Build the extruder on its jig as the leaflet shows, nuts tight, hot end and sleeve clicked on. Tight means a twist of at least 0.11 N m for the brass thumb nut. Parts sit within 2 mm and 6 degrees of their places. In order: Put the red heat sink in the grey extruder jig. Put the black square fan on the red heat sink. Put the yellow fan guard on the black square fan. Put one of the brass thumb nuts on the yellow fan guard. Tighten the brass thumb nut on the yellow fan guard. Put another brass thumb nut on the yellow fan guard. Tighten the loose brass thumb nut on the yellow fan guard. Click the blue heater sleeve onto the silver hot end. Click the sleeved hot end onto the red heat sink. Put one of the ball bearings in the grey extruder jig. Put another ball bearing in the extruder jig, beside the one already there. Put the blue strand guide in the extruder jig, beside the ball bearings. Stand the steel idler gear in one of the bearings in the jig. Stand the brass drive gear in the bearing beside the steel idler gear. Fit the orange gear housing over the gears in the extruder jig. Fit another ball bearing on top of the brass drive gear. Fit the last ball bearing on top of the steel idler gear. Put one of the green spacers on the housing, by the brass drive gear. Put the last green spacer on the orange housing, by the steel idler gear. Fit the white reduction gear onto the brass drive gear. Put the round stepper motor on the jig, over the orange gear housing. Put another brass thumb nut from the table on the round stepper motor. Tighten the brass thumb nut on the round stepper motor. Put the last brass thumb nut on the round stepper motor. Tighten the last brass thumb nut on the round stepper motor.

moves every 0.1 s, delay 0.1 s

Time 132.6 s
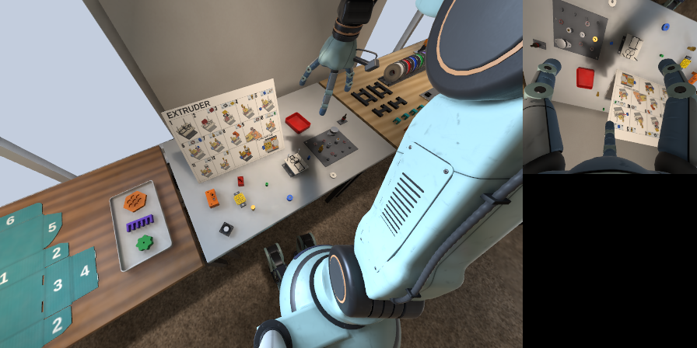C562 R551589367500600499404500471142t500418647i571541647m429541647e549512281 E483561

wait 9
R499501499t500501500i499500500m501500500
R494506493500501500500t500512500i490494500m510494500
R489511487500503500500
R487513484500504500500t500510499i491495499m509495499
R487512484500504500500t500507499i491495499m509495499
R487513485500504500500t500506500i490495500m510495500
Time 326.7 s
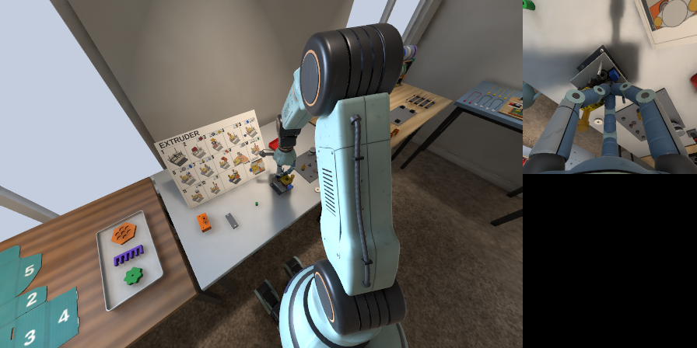C552 R526654371502600498553501585003t500492647i508505646m491506647e531527312 E464551

R500503500
R500500500i493496496m509494495
hold
Rm510494494
Rm509494495
hold
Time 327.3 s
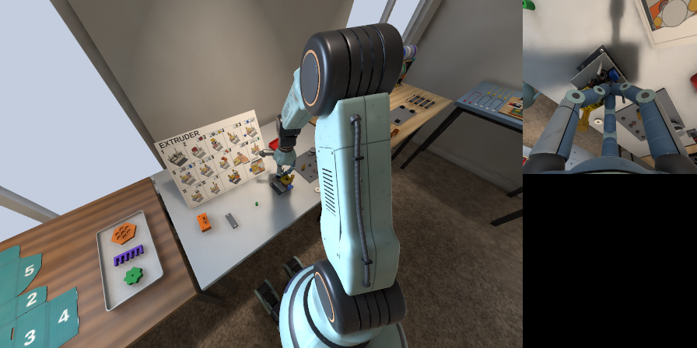C552 R526654371502600498553501585003t500492647i508505646m491506647e531527312 E464551

hold
Ri494497497m508495496
R500501500
R500502500
R500503500
R500500500i493496497m509494495
hold
Ri492496496
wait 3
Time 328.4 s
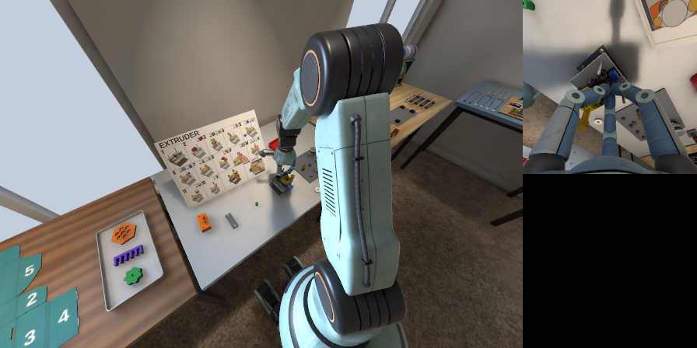C552 R526654371502600498553501585003t500492647i508505646m491506647e531527312 E464551

R501500500i494497497m508495496
R501498500
Rm509495495
Rt499505497
R500501500
R500502500
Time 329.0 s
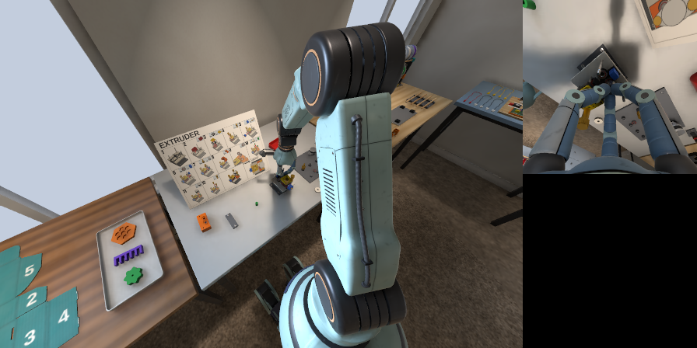C552 R527653371502600498553501585004t500492647i508505646m491506647e531527312 E464551

R500503500
R500504500
R500500500t499507497i493497496
Rt499507497
Rt499507497m509495495
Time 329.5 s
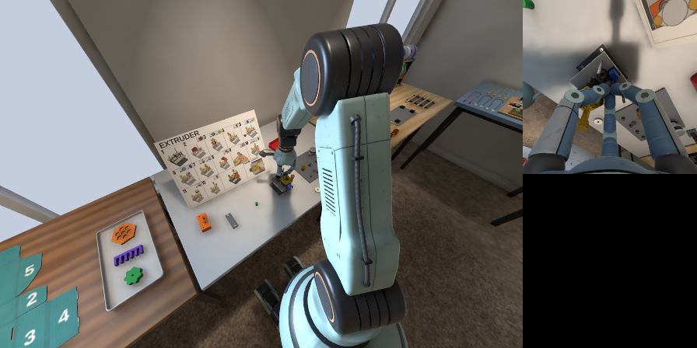C552 R527654371502600498553501585003t500491647i508505646m491505646e531527312 E464551

Rt499506497
Rt499506497
hold
Rt499506497i494497497m508495496
R500501500t499506497
R500502500t499506497
R500500500t499506497
Rt499507497i492496496m509494495
Rt499507497
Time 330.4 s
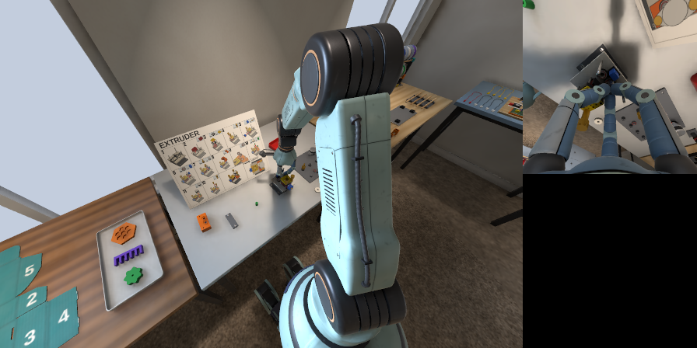C552 R527654371502600498553501585003t500492647i508505646m491506647e531527312 E464551

Rt499507497
Rt499507497
hold
Rt499506497i493497497m508494495
R500501500t499505497i494497497
R500502500t499505497
R500503500t499506497m508495496
R500500500t499507496i493497496m509494495
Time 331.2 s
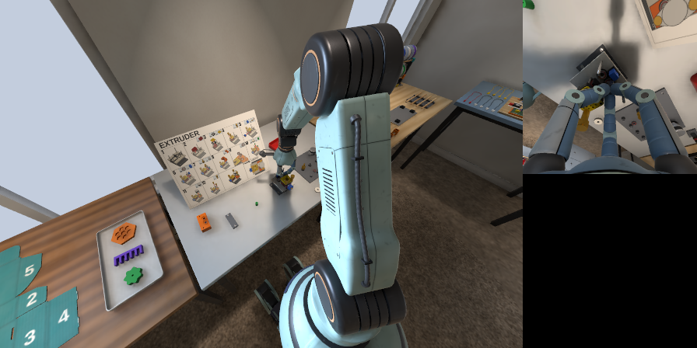C552 R527654371502600498553501585003t500492647i508505646m491505646e531527312 E464551

Rt499508496i492497496m510494495
Rt499507496m510494494
Rt499507497i492496496
Rt499507497
hold
